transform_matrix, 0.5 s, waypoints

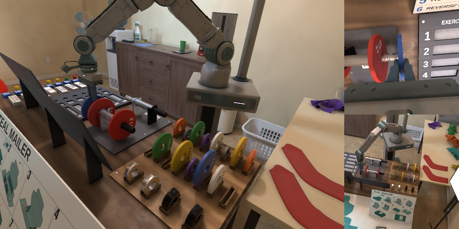R 376 -502 122, 0 1 -100, -45 -89 0, 10. Base. Camera 1057 -20 471, -87 -16 -47, -22 97 7
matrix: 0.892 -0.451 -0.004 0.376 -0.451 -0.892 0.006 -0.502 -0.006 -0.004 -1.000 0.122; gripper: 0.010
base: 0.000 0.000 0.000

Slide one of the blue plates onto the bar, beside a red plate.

matrix: 0.892 -0.451 -0.004 0.390 -0.451 -0.892 0.006 -0.473 -0.006 -0.004 -1.000 0.125; gripper: 0.000
